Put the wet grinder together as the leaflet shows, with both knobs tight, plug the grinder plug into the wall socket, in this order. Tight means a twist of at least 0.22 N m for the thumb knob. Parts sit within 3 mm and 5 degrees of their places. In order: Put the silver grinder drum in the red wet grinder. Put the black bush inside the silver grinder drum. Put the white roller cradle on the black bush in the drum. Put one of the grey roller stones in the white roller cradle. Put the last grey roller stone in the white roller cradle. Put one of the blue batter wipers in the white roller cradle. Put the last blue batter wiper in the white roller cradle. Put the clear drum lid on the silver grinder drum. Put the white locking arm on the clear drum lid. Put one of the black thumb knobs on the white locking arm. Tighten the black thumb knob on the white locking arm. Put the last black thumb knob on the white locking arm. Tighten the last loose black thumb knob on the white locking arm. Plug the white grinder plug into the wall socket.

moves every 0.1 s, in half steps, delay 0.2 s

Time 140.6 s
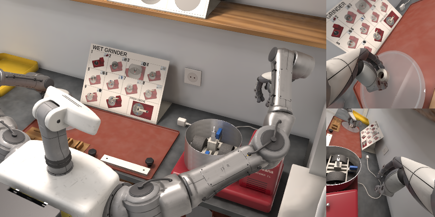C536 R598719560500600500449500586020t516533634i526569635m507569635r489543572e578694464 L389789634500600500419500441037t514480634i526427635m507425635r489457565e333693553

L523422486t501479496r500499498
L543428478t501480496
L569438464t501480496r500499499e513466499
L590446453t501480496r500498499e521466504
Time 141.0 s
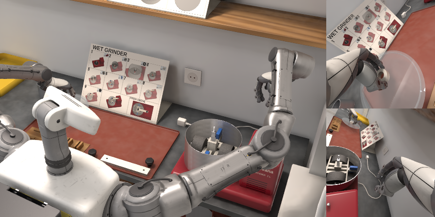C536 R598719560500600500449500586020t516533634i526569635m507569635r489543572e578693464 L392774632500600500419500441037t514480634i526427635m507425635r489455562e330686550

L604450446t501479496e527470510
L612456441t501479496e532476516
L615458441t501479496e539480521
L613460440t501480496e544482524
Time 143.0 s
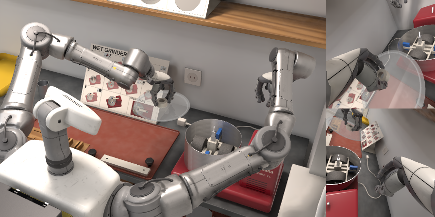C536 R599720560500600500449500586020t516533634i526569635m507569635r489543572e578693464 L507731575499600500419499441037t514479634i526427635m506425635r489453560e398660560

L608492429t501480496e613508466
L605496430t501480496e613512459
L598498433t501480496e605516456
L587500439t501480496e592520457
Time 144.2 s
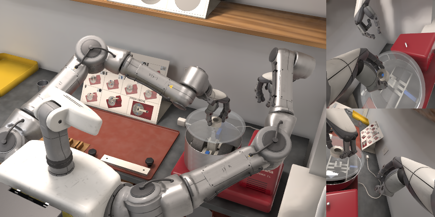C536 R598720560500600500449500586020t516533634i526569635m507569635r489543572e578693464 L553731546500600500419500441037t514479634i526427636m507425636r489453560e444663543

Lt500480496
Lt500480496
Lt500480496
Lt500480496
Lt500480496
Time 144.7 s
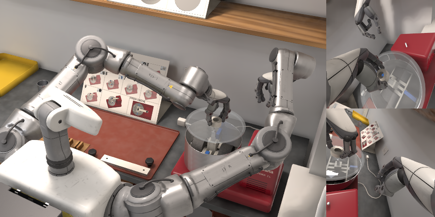C536 R599720560500600500449500586020t516533634i526569635m507569635r489543572e578693464 L553731546500600500419500441037t514479634i526427636m507425635r489453560e444663543

Lt500480496
L494498498t500480496
L491498499t500480496
Lt500480496
Lt500480496
Lt500480496
Lt500480496
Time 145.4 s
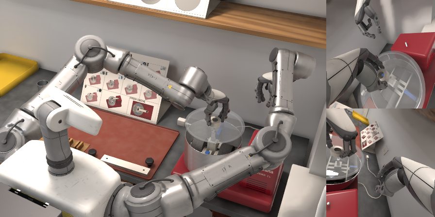C536 R599720560500600500449500586020t516533634i526569635m507569635r489543572e578693464 L553731546500600500419500441037t514479634i526427635m507425635r489453560e443663543

L498500499t500480496
L497512501503500499500t499480496
L496524502t499480496
L496530502503500499500t499480496
L496532502t499480496
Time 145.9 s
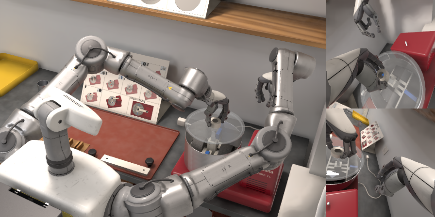C536 R599720560500600500449500586020t516533634i526569635m507569635r489543572e578693464 L553733546500600501419501442037t514479634i526427635m507425635r489453560e444663543

L497532501t499480496
L497530498t499480496e512518500
L497528498t499479496
L497524498t499479496
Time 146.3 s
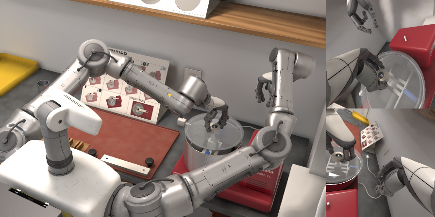C536 R599720560500600500449500586020t516533634i526569635m507569635r489543572e578693464 L553740547500600502419501441037t514479634i526427635m507425635r489453560e445667545

L497520498t499479496
L497514498t499480495
Lt499480495
Lt499480495
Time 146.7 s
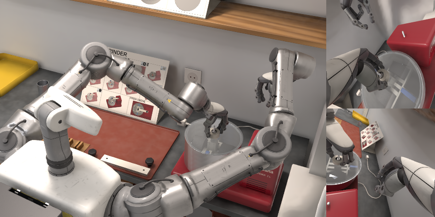C536 R599720560500600500449500586020t516533634i526569635m507569635r489543572e578693464 L553746546500600502419501441037t514479634i526427635m507425635r489453560e446670545

Lt499480496
L496498500t499480496
Lt499480496
Lt499480496
Lt499480496
L496500500t499480496
Lt499480496
Lt499480496
Lt498480496
Rt500499500i500501500m500501500 Lt499483496i499508498m500508497
Rt499495500i500505500m500505500 Lt499493499i500503499m500503499
Rt499492500i500508500m500508500 Lt500501500i500499500m500499500
Rt498490500i500510500m500510500 L496498500
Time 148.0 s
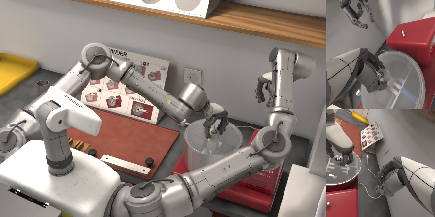C536 R599720560500600500449500586020t516533634i526569635m507569635r489543572e578693464 L553746546500600502419501441037t514479634i526427635m507425635r489453560e446670545

Rt498489500i500511500m500511500 Lm500499500
Rt498489500i500511500m500511500 Lt500501500i500499500
Rt498489500i500511500m500511500 Lt500502500i500498500m500498500
Rt498489500i500510500m500510500 Lt499506500i500492500m500493500r500501502
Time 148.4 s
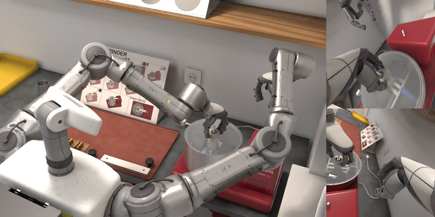C536 R599720560500600500449500586041t514522634i526579635m507580635r489543572e578693464 L553746547500600502419501441041t513481634i526425636m507423636r489453560e446670545

Ri500507500 Lt499506500i500489500m500491500r500503506
Lt499503500i500492500r500503507
Lt500499500r500502507
Lr500501505
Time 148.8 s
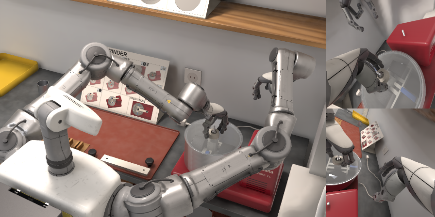C536 R599720560500600500449500586067t512509634i526592635m507592635r489543572e578693464 L553746547500600502419501441052t513486634i526418636m507417636r489454562e446670545

Lt500498500r500500504
R497496498 Lr500500502
Lt500499500
R494496498 L497496498
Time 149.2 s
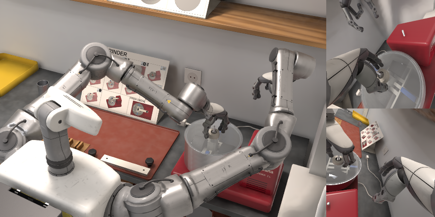C536 R599720560500600500449500586069t512508634i526593635m507593635r489543572e578693464 L553746547500600502419501441054t513485634i526415636m507414636r489457571e446670545

R494496498
L497492498
R497496498 L496484500
R495496497 L494464501
R492496497 L489444502500502500500
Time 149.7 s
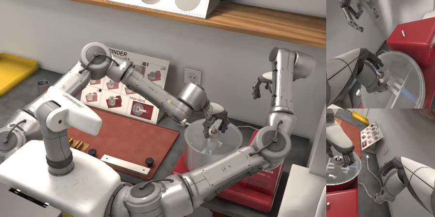C536 R599719560500600500449500586069t512508634i526593635m507593635r489543572e578693464 L553746546500600502419501441054t513485634i526415636m507414636r489456571e446670545

R479498496500504500500 L471436512500508500500
R464498493500508500500 L448438526500512500500e446466520
R436500489500514500500 L421456542500520500500e418474538
R407502485500520500500 L398480555499526502500e397492552
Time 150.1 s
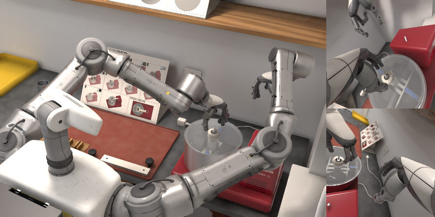C536 R597719560500600500450500587069t512508634i526593635m507593635r489543572e578694463 L550736548500600502417501444054t513484634i526415636m507414636r489456571e441665546

R384504480500524500500 L383500563497528501500e384510558
R371508478500528500500 L378508567497530501500e379516550
R365508477501530503500 L377514565499532502500e380520542
R365510477501530503500 L378514564499532502500e384522532
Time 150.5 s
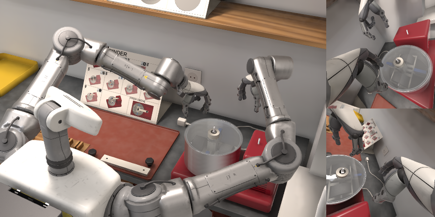C536 R580720557501600499462501593069t512508634i526593635m507593635r489543572e583695451 L531731558501600502409501458054t513484634i526415636m507414636r489456571e419661556

R367514478501530503500 L379512565499530502500e388526525
R365520480501530503500 L378514567499530502500e394532520
R367526481499530502500 L377514568498530503500e399538513
R371536483499530502500 L378514567496530502500e404546509
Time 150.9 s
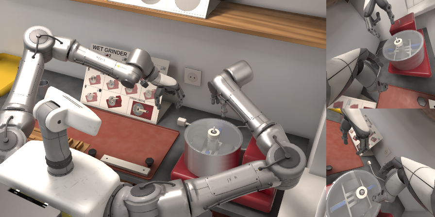C536 R552723552501600500484500599069t512508634i526593635m507593635r489543572e584694446 L506733572501600502402501480054t513484634i526415636m507414636r489456571e393665563

R374546485499530502500 L378514567497530501500e415550507
R377552487499530502500 L378514567499532502500e424548503
R380558487500532500500 L386514562498530503500e442544501
R383564486500532500500 L395512556498526503500e455540499
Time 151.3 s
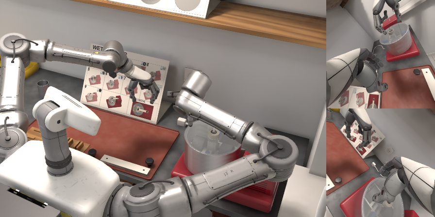C536 R525730549500600500507500600069t512508634i526593635m507593635r489543572e581695457 L481736587501600501400501502054t513484634i526415636m507414636r489456571e371673564

R394572486500528500500 L417508544499522502500e469532499
R408576488500526500500 L440506530499516502500e484522502
R428580489499520502500 L469504515
R449584491499512502500 L488500504499504502500
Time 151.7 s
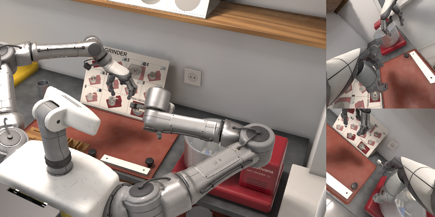C536 R500744547500600500529500596069t512508634i526593635m507593635r489543572e571702478 L459739599501600500402501522054t513484634i526415636m507414636r489456571e359681564

R471586493500506500500 L498498499
R484586495
R493576496
R498562496
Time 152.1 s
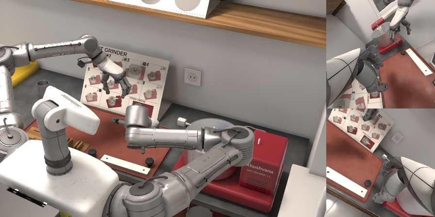C536 R488762546500600500540500592069t512508634i526593635m507593635r489543572e561715489 L454740601501600499403501526054t513484634i526415636m507414636r489456571e357682564

R498544496 L500500496
R499528497
R501512498 L501500498
hold
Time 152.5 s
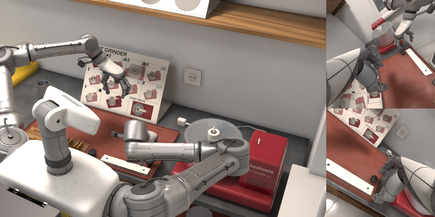C536 R487776545500600500540500592069t512508634i526593635m507593635r489543572e560725489 L454740601500600499403501526054t513484634i526415636m507414636r489456571e357682564

hold
L500498496
hold
hold
R502498497 L502498497
